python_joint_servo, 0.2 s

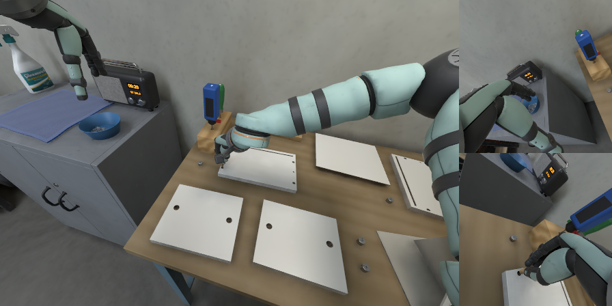R joints 118 59 -111 112 -133 52 -113, 554 -110 55, 3 1 -100, 96 26 3, 0, tips 13 33 104, 19 44 105, 5 48 105. L joints 118 61 -61 99 124 -119 104, 522 124 317, 0 0 -100, -100 0 0, 81, tips 13 10 103, 18 -89 104, 3 -90 105. Torso joints 195. Base. Head -14 32. Camera 179 -22 440, 71 -20 -68, -24 -97 5
right.servo_j([2.063, 1.032, -1.939, 1.954, -2.320, 0.904, -1.973])
right.gripper.move(0.000)
right.move_thumb(0.013, 0.033, 0.104)
right.move_index(0.019, 0.044, 0.105)
right.move_middle(0.005, 0.048, 0.105)
left.servo_j([2.053, 1.069, -1.072, 1.729, 2.169, -2.073, 1.814])
left.gripper.move(0.081)
left.move_thumb(0.013, 0.010, 0.103)
left.move_index(0.018, -0.089, 0.104)
left.move_middle(0.003, -0.090, 0.105)
torso.move(0.195)
base.move(0.000, 0.000, 0.000)
head.move(-0.245, 0.563)

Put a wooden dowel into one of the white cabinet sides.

right.servo_j([2.077, 1.002, -1.963, 1.983, -2.446, 0.975, -1.918])
right.move_thumb(0.013, 0.035, 0.103)
right.move_middle(0.005, 0.046, 0.104)
